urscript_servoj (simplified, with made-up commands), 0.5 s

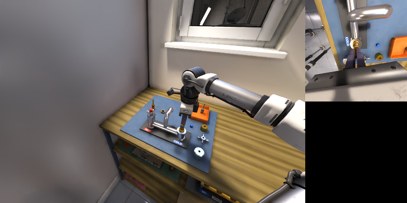R joints 64 111 -79 112 -67 91 147, 671 -25 137, 1 0 -100, 99 -11 1, 7. Torso joints 499. Base. Camera 253 22 528, 79 20 -57, 25 -97 0
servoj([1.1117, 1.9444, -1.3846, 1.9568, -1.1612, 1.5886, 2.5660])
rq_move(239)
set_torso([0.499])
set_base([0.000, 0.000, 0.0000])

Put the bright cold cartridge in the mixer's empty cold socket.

servoj([1.1068, 1.9078, -1.4281, 1.9798, -1.2052, 1.5628, 2.5769])
rq_move(255)
set_torso([0.496])
set_base([0.000, 0.000, -0.0001])
